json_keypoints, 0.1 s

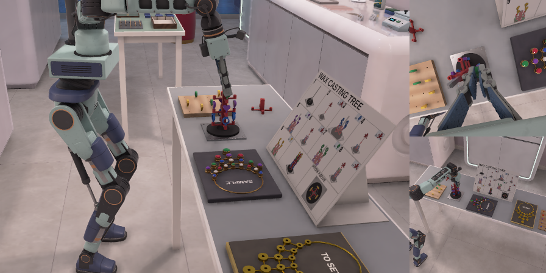R 562 -385 170, 26 5 -96, 20 -98 1, 6. Base. Camera 516 -1766 658, -1 90 -43, 100 3 3
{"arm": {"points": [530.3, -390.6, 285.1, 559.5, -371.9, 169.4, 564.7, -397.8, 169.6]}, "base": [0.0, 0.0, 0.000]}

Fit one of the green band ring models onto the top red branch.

{"arm": {"points": [530.3, -390.4, 285.2, 557.9, -364.4, 169.5, 566.1, -404.9, 169.8]}, "base": [0.0, 0.2, 0.000]}
